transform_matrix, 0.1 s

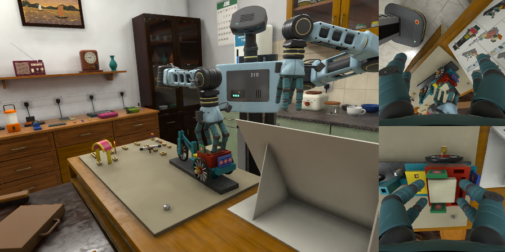R 508 -15 149, -2 1 -100, 49 87 0, 55, tips 19 -36 131, 19 36 131, -19 36 131, -19 -35 131. L 415 209 280, 3 -8 -100, 95 30 0, 112, tips 19 66 131, 19 -66 131, -19 -66 131, -19 66 131. Base. Camera 1230 300 404, -85 -47 -23, -47 88 -6
right matrix: -0.873 0.487 -0.019 0.508 0.486 0.874 0.014 -0.015 0.023 0.003 -1.000 0.149; gripper: 0.055; thumb: 0.019 -0.036 0.131; index: 0.019 0.036 0.131; middle: -0.019 0.036 0.131; ring: -0.019 -0.035 0.131
left matrix: -0.299 0.954 0.026 0.415 0.950 0.301 -0.082 0.209 -0.086 0.000 -0.996 0.280; gripper: 0.112; thumb: 0.019 0.066 0.131; index: 0.019 -0.066 0.131; middle: -0.019 -0.066 0.131; ring: -0.019 0.066 0.131
base: 0.000 0.000 0.000

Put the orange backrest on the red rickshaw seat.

right matrix: -0.898 0.439 -0.020 0.502 0.439 0.898 0.012 -0.038 0.023 0.002 -1.000 0.178; gripper: 0.032; thumb: 0.019 -0.023 0.131; index: 0.019 0.024 0.131; middle: -0.019 0.023 0.131; ring: -0.019 -0.023 0.131
left matrix: -0.299 0.954 0.026 0.415 0.950 0.301 -0.081 0.209 -0.085 0.001 -0.996 0.280
